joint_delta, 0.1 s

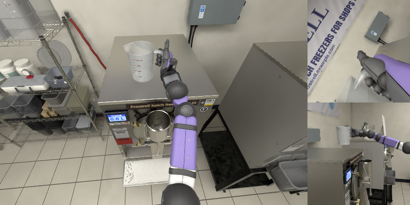R joints 14 53 63 -26 -17 110, 831 -45 1597, 65 73 18, 75 -66 -5, 0, tips 54 100 78, 21 30 62, 5 27 57, -11 24 49, -29 42 73. Torso joints 593. Base. Head -5 48. Camera 279 -7 1875, 67 -6 -74, -9 -100 0

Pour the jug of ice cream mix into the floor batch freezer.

R451536402576547450500t501500500i500502498m499502499r500501499l500501499 B500500500 E500500
